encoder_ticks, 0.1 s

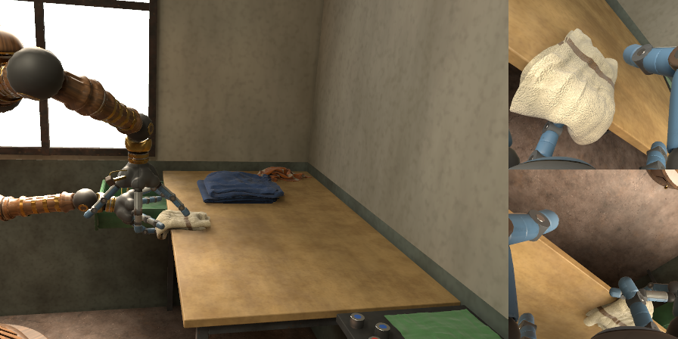R joints 107 103 -110 136 85 -67 -27, 347 -536 937, 0 0 -100, 58 82 0, 112, tips 0 -66 179, 144 0 159, 0 66 179, -146 0 158. L joints 79 -12 -127 93 -37 -22 -152, 594 -351 846, 79 -59 -17, 14 -10 98, 100, tips 0 59 179, 146 0 157, 0 -60 179, -144 0 160. Torso joints 324. Base. Camera -463 -1674 1484, 73 63 -26, 66 -75 7
3261,3221,796,3592,3016,1290,1740,112,0,-66,179,144,0,159,0,66,179,-146,0,158,2947,1916,607,3103,1627,1799,316,100,0,59,179,146,0,157,0,-60,179,-144,0,160,324,0,0,2048

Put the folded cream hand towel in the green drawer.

3261,3221,796,3592,3016,1290,1740,112,0,-66,179,147,0,157,0,66,179,-146,0,157,2944,1917,609,3102,1624,1801,319,91,0,54,179,145,0,158,0,-55,179,-146,0,158,324,0,0,2048
